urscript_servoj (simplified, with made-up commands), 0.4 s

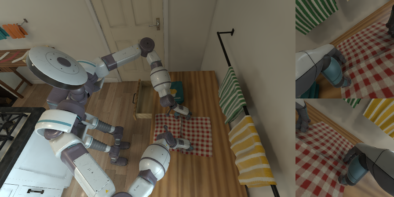R joints 118 43 -118 112 36 -58 93, 723 -129 801, 1 1 -100, 100 0 1, 58, tips 22 19 153, 30 97 155, 6 97 154. L joints 118 40 -119 110 36 -58 94, 739 114 803, 3 0 -100, -100 0 -3, 64, tips 21 -16 153, 30 -100 155, 5 -100 154. Torso joints 435. Base. Camera 625 -460 1886, -14 57 -81, 99 8 -12
right: servoj([2.0520, 0.7478, -2.0598, 1.9484, 0.6362, -1.0178, 1.6185])
right: rq_move(130)
right: set_thumb([0.022, 0.019, 0.153])
right: set_index([0.030, 0.097, 0.155])
right: set_middle([0.006, 0.097, 0.154])
left: servoj([2.0641, 0.7006, -2.0713, 1.9122, 0.6307, -1.0168, 1.6381])
left: rq_move(119)
left: set_thumb([0.021, -0.016, 0.153])
left: set_index([0.030, -0.100, 0.155])
left: set_middle([0.005, -0.100, 0.154])
set_torso([0.435])
set_base([0.000, 0.000, 0.0000])

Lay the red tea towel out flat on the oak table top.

right: servoj([2.0447, 0.7444, -2.0596, 1.9403, 0.6323, -1.0140, 1.6193])
right: rq_move(138)
right: set_thumb([0.021, 0.021, 0.153])
right: set_index([0.030, 0.095, 0.155])
right: set_middle([0.006, 0.096, 0.154])
left: servoj([2.0536, 0.6966, -2.0701, 1.9030, 0.6234, -1.0131, 1.6399])
left: rq_move(127)
left: set_thumb([0.022, -0.019, 0.153])
left: set_index([0.030, -0.098, 0.155])
left: set_middle([0.005, -0.099, 0.154])
set_base([0.000, 0.000, 0.0001])
